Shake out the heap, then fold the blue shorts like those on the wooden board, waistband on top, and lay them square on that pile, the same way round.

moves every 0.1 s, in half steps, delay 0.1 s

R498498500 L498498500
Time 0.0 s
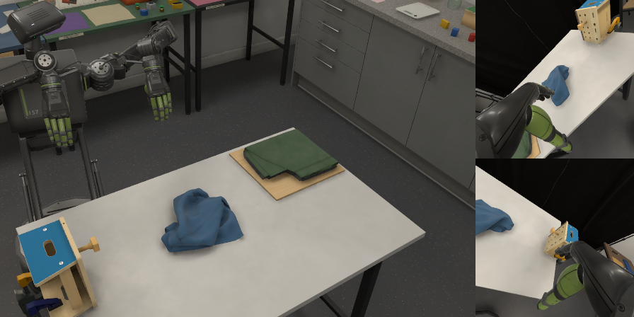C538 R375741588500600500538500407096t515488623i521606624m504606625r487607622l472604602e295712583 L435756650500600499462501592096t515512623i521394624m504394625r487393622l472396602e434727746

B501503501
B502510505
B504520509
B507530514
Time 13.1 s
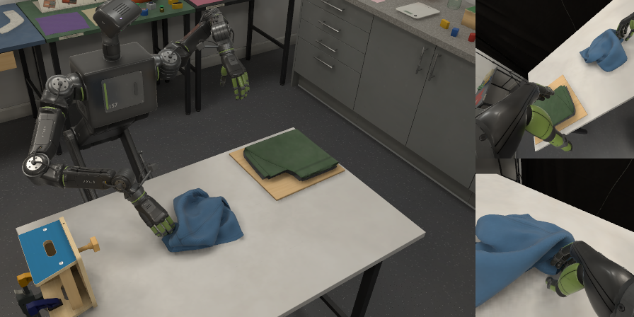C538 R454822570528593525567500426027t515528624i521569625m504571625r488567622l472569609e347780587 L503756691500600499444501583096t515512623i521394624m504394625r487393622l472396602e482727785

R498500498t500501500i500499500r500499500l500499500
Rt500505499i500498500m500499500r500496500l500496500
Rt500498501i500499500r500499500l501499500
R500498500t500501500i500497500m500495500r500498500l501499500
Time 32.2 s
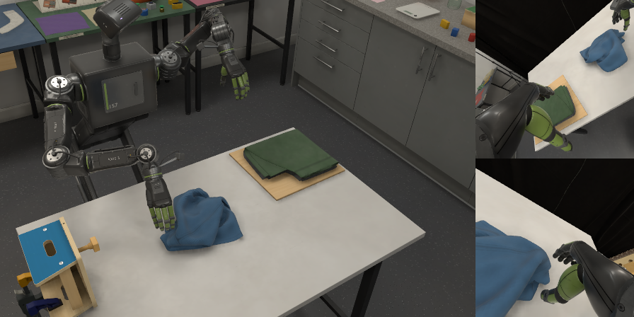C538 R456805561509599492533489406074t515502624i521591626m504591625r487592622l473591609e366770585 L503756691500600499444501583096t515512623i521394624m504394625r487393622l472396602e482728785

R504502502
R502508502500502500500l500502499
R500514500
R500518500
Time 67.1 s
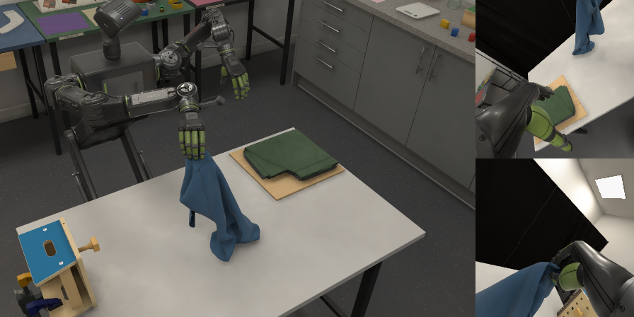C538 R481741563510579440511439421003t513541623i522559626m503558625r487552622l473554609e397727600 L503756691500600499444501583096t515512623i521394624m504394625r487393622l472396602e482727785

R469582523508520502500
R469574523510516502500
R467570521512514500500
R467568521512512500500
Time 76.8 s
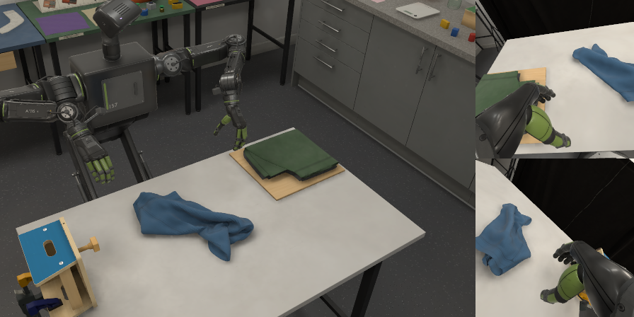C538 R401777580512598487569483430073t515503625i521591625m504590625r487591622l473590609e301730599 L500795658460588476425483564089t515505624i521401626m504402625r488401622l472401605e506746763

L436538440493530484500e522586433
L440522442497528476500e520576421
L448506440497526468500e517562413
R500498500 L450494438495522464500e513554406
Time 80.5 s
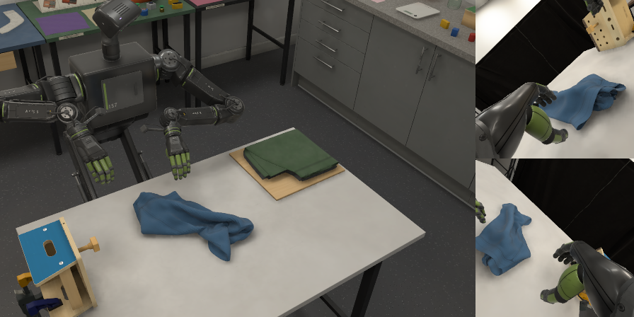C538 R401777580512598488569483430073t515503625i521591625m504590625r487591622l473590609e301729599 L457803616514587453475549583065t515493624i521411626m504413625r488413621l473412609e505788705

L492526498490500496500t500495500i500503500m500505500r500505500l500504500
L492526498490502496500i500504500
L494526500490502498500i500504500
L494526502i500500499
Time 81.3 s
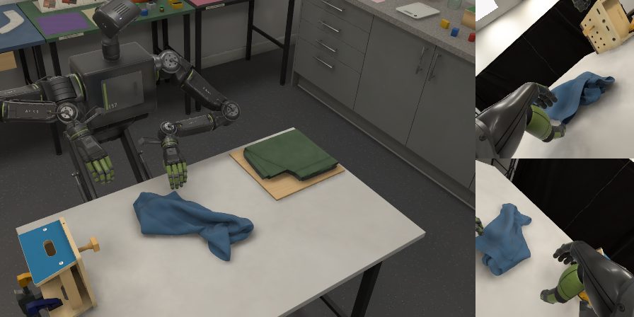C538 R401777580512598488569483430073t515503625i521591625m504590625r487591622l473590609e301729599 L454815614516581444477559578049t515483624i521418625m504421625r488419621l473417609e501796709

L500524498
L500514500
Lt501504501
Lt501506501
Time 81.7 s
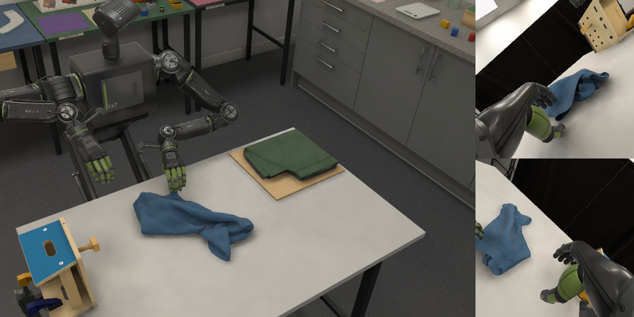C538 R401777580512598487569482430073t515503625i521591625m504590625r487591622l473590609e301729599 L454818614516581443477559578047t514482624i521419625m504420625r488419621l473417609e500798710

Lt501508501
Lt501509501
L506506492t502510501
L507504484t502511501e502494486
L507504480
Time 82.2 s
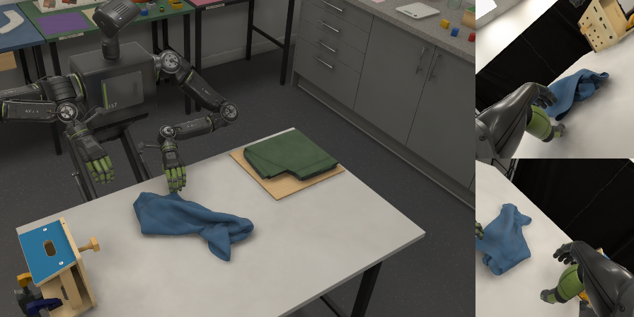C538 R401777580512598487569482430073t515503625i521591625m504590625r487591622l473590609e301729599 L454818613516581444477559578048t514483624i521419625m504420625r488419621l473417609e500798710

L509506480t502508500i500501500l500501500
L509508478
L509508478t500503500m500501500r500501500
L509508478t500495500i500502500m500502500
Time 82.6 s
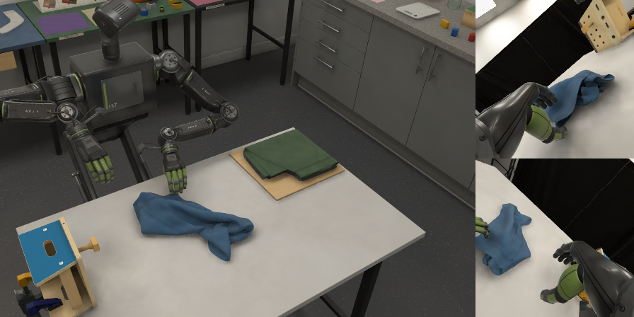C538 R401777580512598487569482430073t515503625i521591625m504590625r487591622l473590609e301729599 L455817609516581444477558578053t516488624i521420625m504420625r488419621l473418609e500796706

L511508478t500491500i500504500
L509506482t499500500i500501500m499500500
L506502488i500499500m500499500
L504500494t498507500m500499500
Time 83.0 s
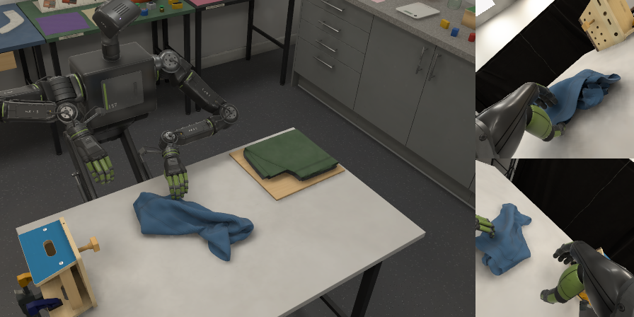C538 R401777580512598488569483430073t515503625i521591625m504590625r487591622l473590609e301729599 L456819605516581444477558578043t516480624i521423625m504422625r488420621l473418609e500796704

Lt499506500
Lt499506501
Lt499502501r500505500l500505500
L502504502t500496500i500503500m500502500r500507500l500507500
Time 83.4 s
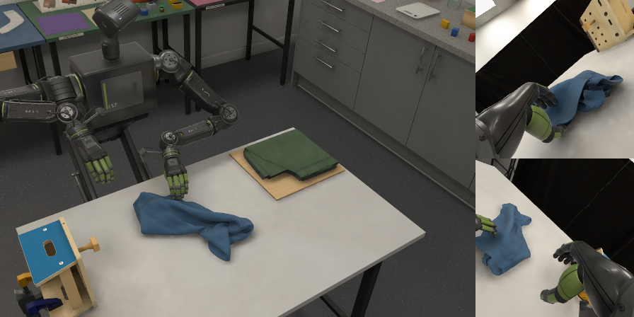C538 R401777580512598487569482430073t515503625i521591625m504590625r487591622l473590609e301729599 L457818604516581444477559578048t515484624i521421625m504421625r488420621l473418609e500796704

Lt500489498i500506499m500504499
L502504502t501480496i500511499m500507499
L500502502t501479495i500512498m500507498r500503500l500503500
L500500504t502479494i500513498m500508499r500504500l500504500
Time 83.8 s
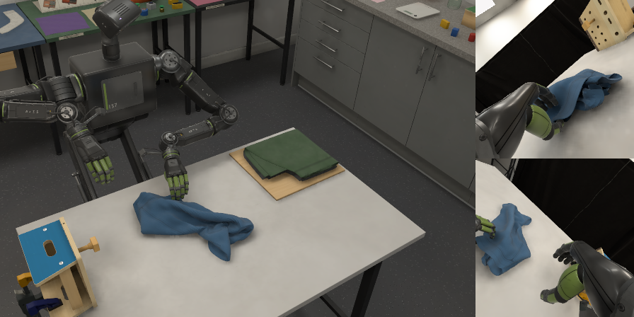C538 R401777580512598488569483430073t515503625i521591625m504590625r487591622l473590609e301729599 L457819604516581444477558578026t516469622i521430624m504426625r488427622l473425609e500796704

L500500504t499510503i500499501m500503501
L498500504t499511504i500496501m500499501r500505500l500505500
L498502506t498514505i500497502m500502501r500503500l500503500
L498502506t500501501i500500501m500500501r500504500l500504500
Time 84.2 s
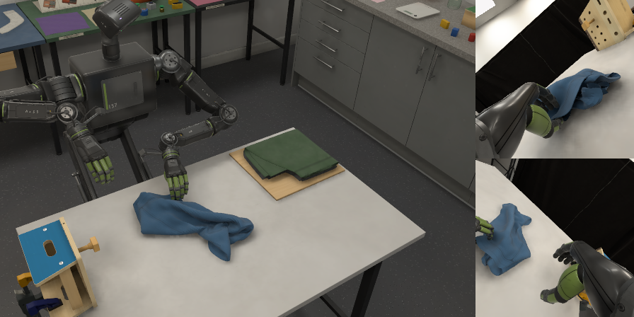C538 R401777580512598488569483430073t515503625i521591625m504590625r487591622l473590609e301729599 L456820605516581444477559578024t515470623i521432624m504430625r488432622l473430609e499797704

L498502506t500500501i500502501m500504501
L498504504t500498500i500501500m500501500r500504500l500504500
L498504504t501490498i500506499m500504499
L498504506t502481494i500511497m500506498r500503500l500503500
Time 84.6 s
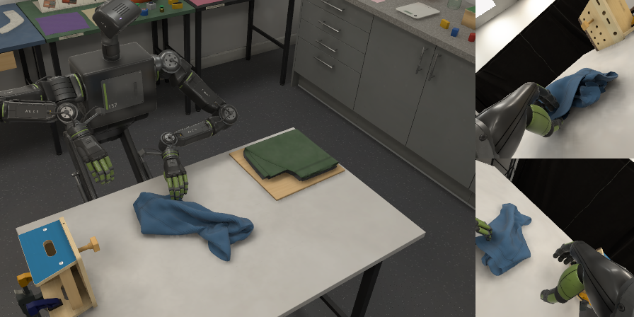C538 R401777580512598488569483430073t515503625i521591625m504590625r487591622l473590609e301729599 L456820605516581444477559578020t515468624i521434625m504433625r488436622l472434609e499797705

L498502504t502480493i500511497m500506498r500502500l500502500
L498500504t502481491i500511496m500507497r500503500l500503500
L498502504t502484492i499511496m500506498r500503500l500503500
Lt502485493
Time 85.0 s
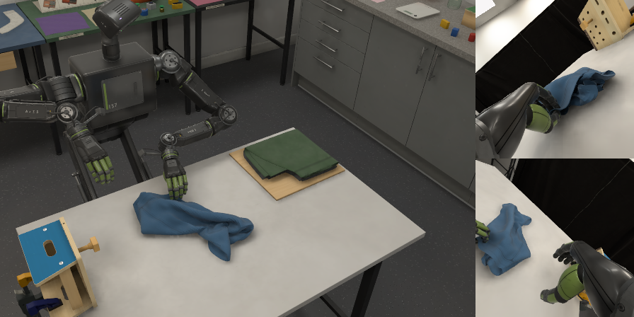C538 R401777580512598488569483430073t515503625i521591625m504590625r487591622l473590609e301729599 L455821606516581444477559578000t516454619i521441624m504440623r488439622l472437609e499798706

L500500504r500502500l500502500
Lt502485493i500513496m500503500
Lm500504499r500502500l500502500
Lt502484492i500514495r500502500l500502500
L500500502i499515495m501505499r500502500l500502500
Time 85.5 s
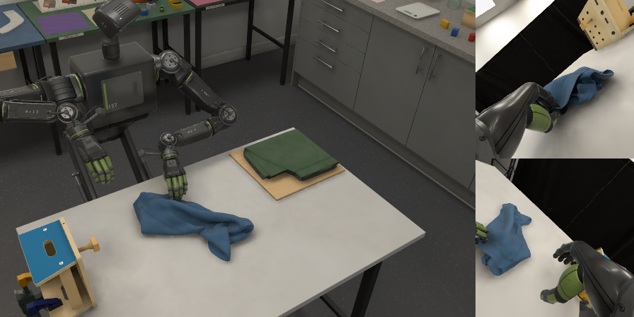C538 R401777580512598488569483430073t515503625i521591625m504590625r487591622l473590609e301729599 L455822606516581444477559578000t516453620i522441625m504442623r488443622l472441609e499798706

Lt502483492
Lr500501500l500501500
Lt502482491i499516494m500505498r499502500l500502500
Lt502482491
Lm500506498r500502500
hold
Lt502481491
L500494502i497517494l500501500
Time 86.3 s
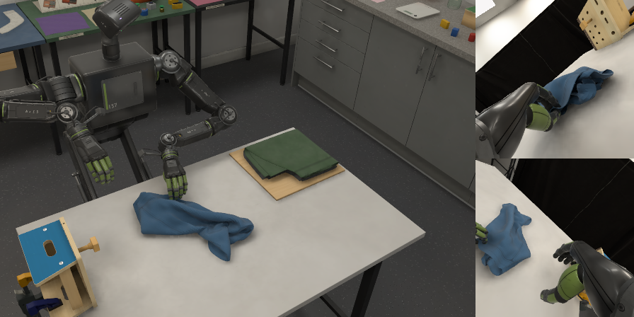C538 R401777580512598488569483430073t515503625i521591625m504590625r487591622l473590609e301729599 L455822606516581444477559578000t517452620i523441625m504444624r488446622l472444609e499798706

L504476502i497518493e510486494
L508458504502500500500t502481490m500506497r500501500e516476490
L510448504i499519493l501501500e518474491
L514444504502500500500e518472491
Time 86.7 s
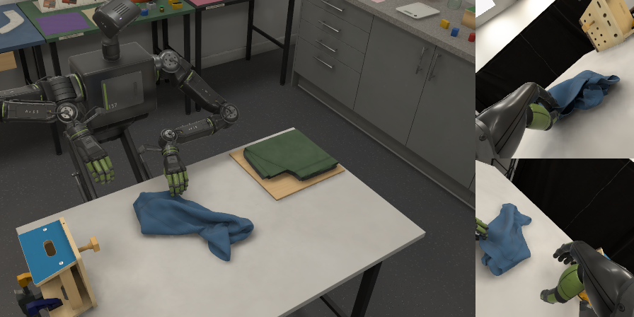C538 R401777580512598488569483430073t515503625i521591625m504590625r487591622l473590609e301729599 L456816607516582444477558578000t516452621i520440626m504444624r488447622l472445609e500796705

L514442502r500501500e518472489
L514440502502500500500e516470488
L514438502502500502500e516468490
L514436502502498502500t503480489e516464486
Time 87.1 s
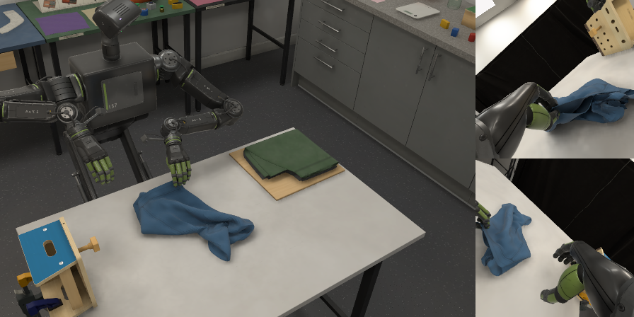C538 R401777580512598488569483430073t515503625i521591625m504590625r487591622l473590609e301729599 L459803607516582446477557579000t516452621i520440626m503445624r488448622l473446609e504790703

L518434501500500500500
L518428499
L520426499498500498500
L522422497496500498500
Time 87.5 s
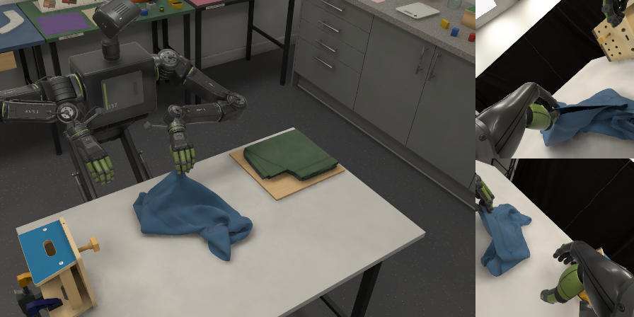C538 R401777580512598488569483430073t515503625i521591625m504590625r487591622l473590609e301729599 L463788607515583446477556579000t516452621i520440626m503445624r488448622l473446609e508782701

L526420497i500520492e520450497
L528418495498502500500e518446497
L528414495498502500500e516450499
L526412495496500500500l500501500e512450496
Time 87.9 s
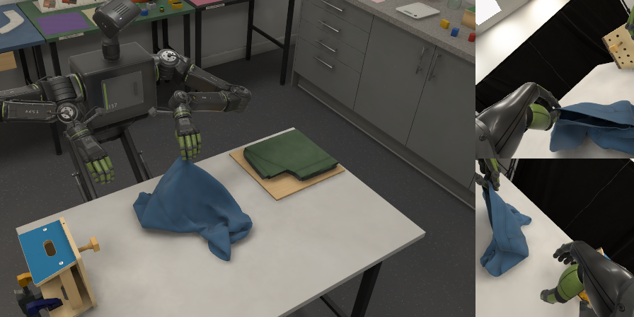C538 R401777580512598488569483430073t515503625i521591625m504590625r487591622l473590609e301729599 L468771606515581444479558579000t517452621i522440626m504445624r488448622l473446609e512771700

L526412495496500500500e510450496
L526412495496502498500e508452498
L522412495e504452492
L520414495m501505498e502454488
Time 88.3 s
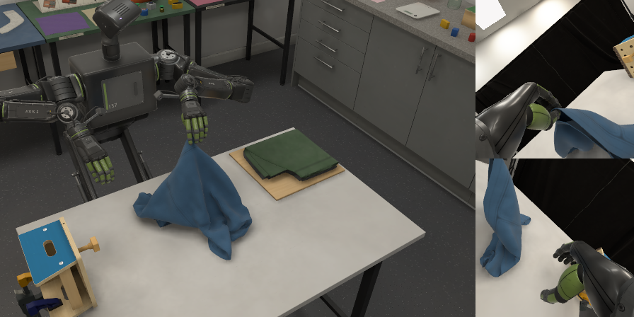C538 R401777580512598488569483430073t515503625i521591625m504590625r487591622l473590609e301729599 L473754604515580442480560578000t517452621i523440626m504445624r488448622l473446609e514760699

L516414497496500500500e502454492
L512416498
L510418500494500498500
L510420500494500498500
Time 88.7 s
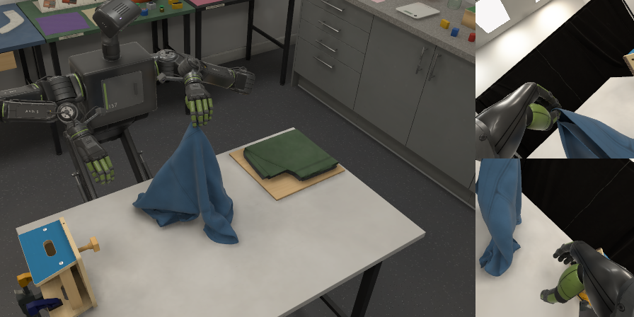C538 R401777580512598487569483430073t515503625i521591625m504590625r487591622l473590609e301729599 L477734603515579441480561576000t517452621i523440626m504445624r488448622l473446609e514750697

L508418500494500498500
L508418500494500498500
L508420500494500498500
L506420500492500498500
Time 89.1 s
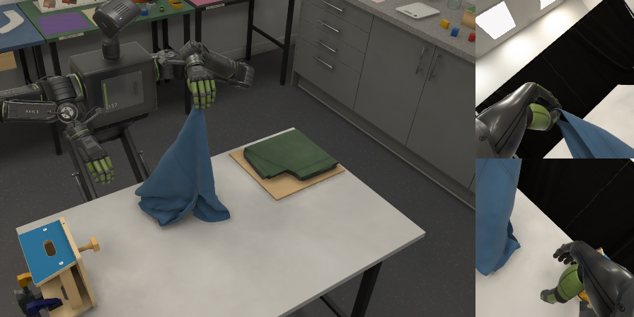C538 R401777580512598488569483430073t515503625i521591625m504590625r487591622l473590609e301729599 L478719603516577438481564574000t517452621i523440626m504445624r488448622l473447609e513742693

L506420502492500498500e490458492
L506422502494500498500
L506422502494500498500
L504420502492498498500
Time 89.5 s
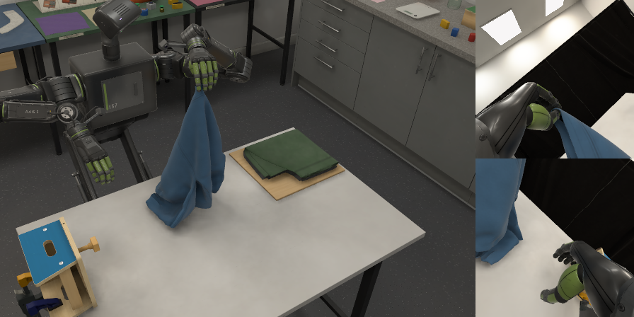C538 R401777580512598488569483430073t515503625i521591625m504590625r487591622l473590609e301730599 L480700602517573434482568571000t517452621i523440626m504445624r488448622l473447609e511733691

L504420502492498498500
L504422502494500498500
L502422502494500498500
L502422504492500498500
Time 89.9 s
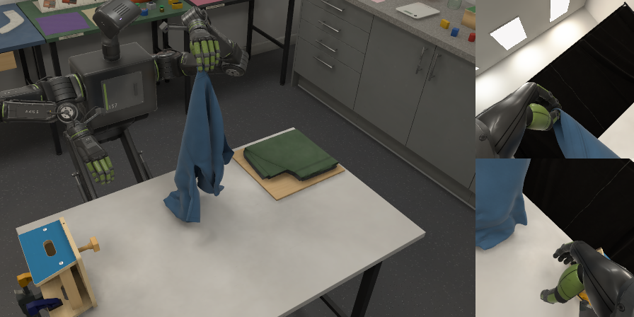C538 R401777580512598488569483430073t515503625i521591625m504590625r487591622l473590609e301729599 L481683601518570431483571568000t517452621i523440626m504445624r488448622l473447609e507724688

L502422504492500498500e478456495
L502428504494500498500e478456497
L500456504
L500484504
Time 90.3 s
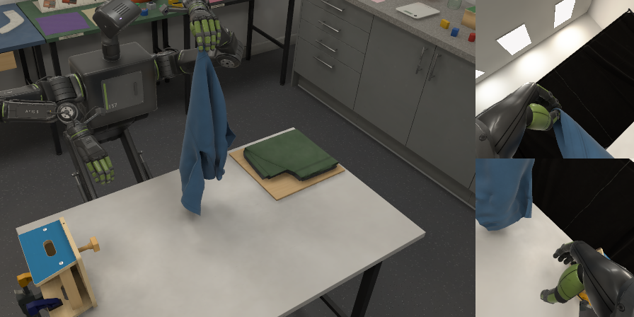C538 R401777580512598487569483430073t515503625i521591625m504590625r487591622l473590609e301729599 L481667601518567428484574565000t517452621i523440626m504445624r488448622l473447609e501714686

hold
hold
hold
hold
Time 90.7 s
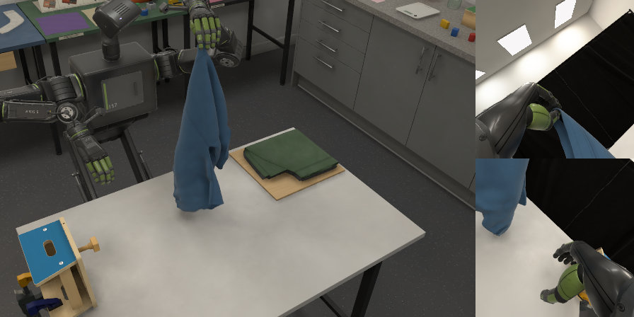C538 R401777580512598488569483430073t515503625i521591625m504590625r487591622l473590609e301729599 L481667601518567428484574565000t517452621i523440626m504445624r488448622l473447609e501713686

hold
hold
hold
hold
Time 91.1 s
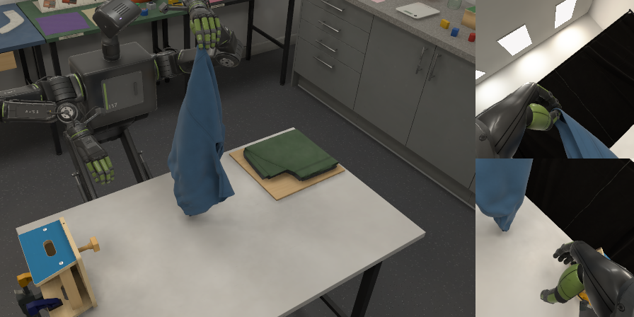C538 R401777580512598488569483430073t515503625i521591625m504590625r487591622l473590609e301729599 L481667601518567428484574565000t517452621i523440626m504445624r488448622l473447609e501714686

hold
hold
hold
hold
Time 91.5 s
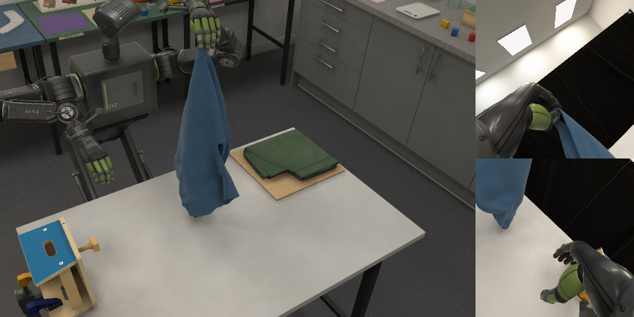C538 R401777580512598488569483430073t515503625i521591625m504590625r487591622l473590609e301729599 L481667601518567428484574565000t517452621i523440626m504445624r488448622l473447609e501714686

hold
hold
hold
hold
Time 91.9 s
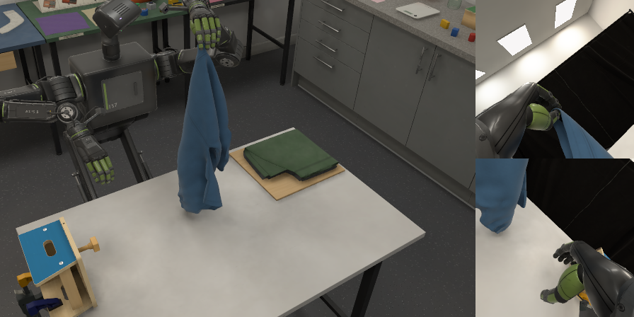C538 R401777580512598488569483430073t515503625i521591625m504590625r487591622l473590609e301729599 L481667601518567428484574565000t517452621i523440626m504445624r488448622l473447609e501714686

hold
hold
hold
hold
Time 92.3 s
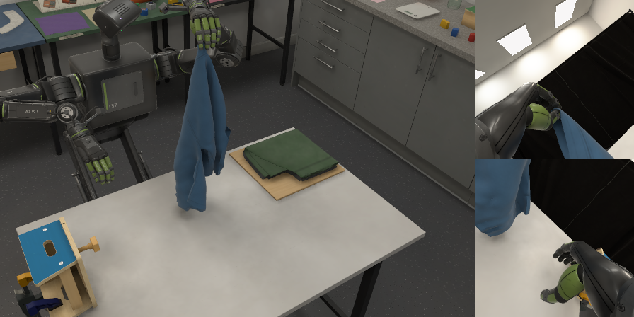C538 R401777580512598488569483430073t515503625i521591625m504590625r487591622l473590609e301729599 L481667601518567428484574565000t517452621i523440626m504445624r488448622l473447609e501714686

hold
hold
hold
hold
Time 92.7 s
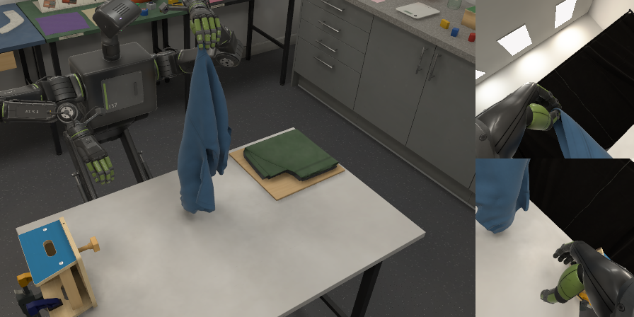C538 R401777580512598488569483430073t515503625i521591625m504590625r487591622l473590609e301729599 L481667601518567428484574565000t517452621i523440626m504445624r488448622l473447609e501714686

hold
hold
hold
hold
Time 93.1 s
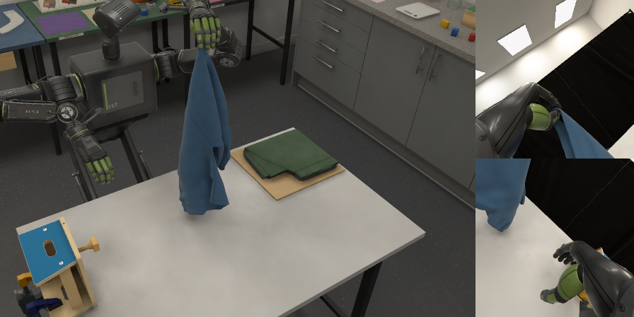C538 R401777580512598488569483430073t515503625i521591625m504590625r487591622l473590609e301729599 L481667601518567428484574565000t517452621i523440626m504445624r488448622l473447609e501714686

hold
hold
hold
hold
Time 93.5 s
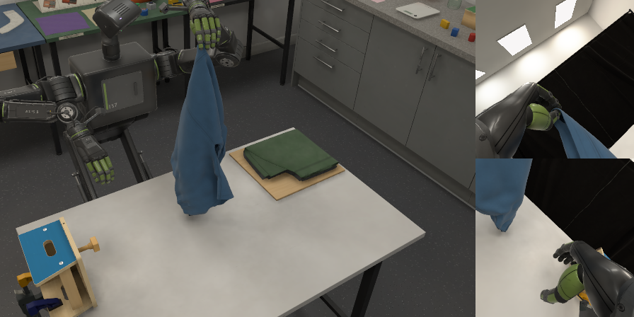C538 R401777580512598488569483430073t515503625i521591625m504590625r487591622l473590609e301729599 L481667601518567428484574565000t517452621i523440626m504445624r488448622l473447609e501714686

hold
hold
hold
hold
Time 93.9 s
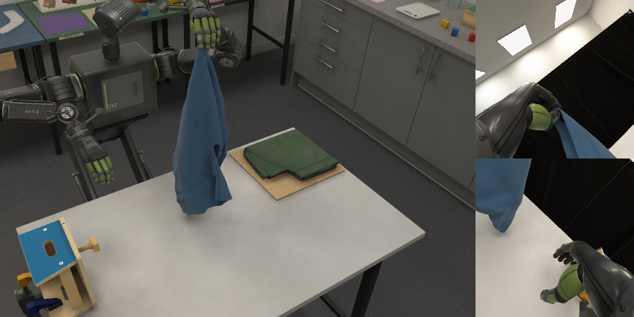C538 R401777580512598488569483430073t515503625i521591625m504590625r487591622l473590609e301729599 L481667601518567428484574565000t517452621i523440626m504445624r488448622l473447609e501714686

hold
hold
hold
hold
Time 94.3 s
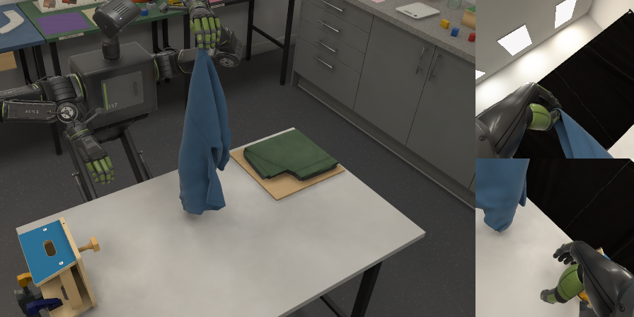C538 R401777580512598488569483430073t515503625i521591625m504590625r487591622l473590609e301729599 L481667601518567428484574565000t517452621i523440626m504445624r488448622l473447609e501714686

hold
hold
hold
hold
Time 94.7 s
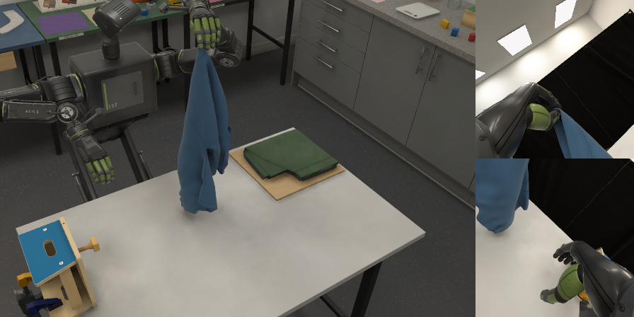C538 R401777580512598488569483430073t515503625i521591625m504590625r487591622l473590609e301729599 L481667601518567428484574565000t517452621i523440626m504445624r488448622l473447609e501714686

hold
hold
hold
hold
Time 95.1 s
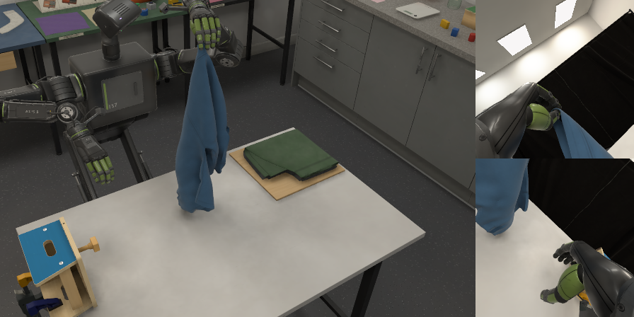C538 R401777580512598488569483430073t515503625i521591625m504590625r487591622l473590609e301729599 L481667601518567428484574565000t517452621i523440626m504445624r488448622l473447609e501714686

hold
hold
hold
hold
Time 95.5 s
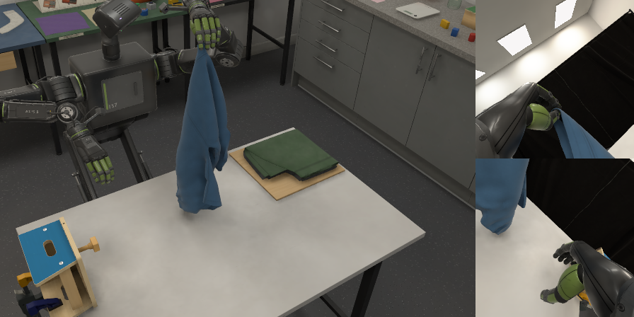C538 R401777580512598488569483430073t515503625i521591625m504590625r487591622l473590609e301729599 L481667601518567428484574565000t517452621i523440626m504445624r488448622l473447609e501714686

hold
hold
hold
hold
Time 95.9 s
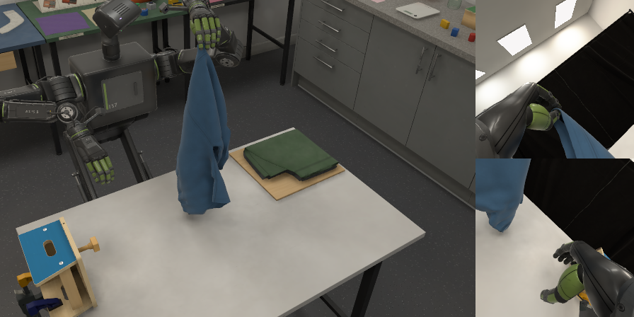C538 R401777580512598488569483430073t515503625i521591625m504590625r487591622l473590609e301729599 L481667601518567428484574565000t517452621i523440626m504445624r488448622l473447609e501714686

hold
hold
hold
hold
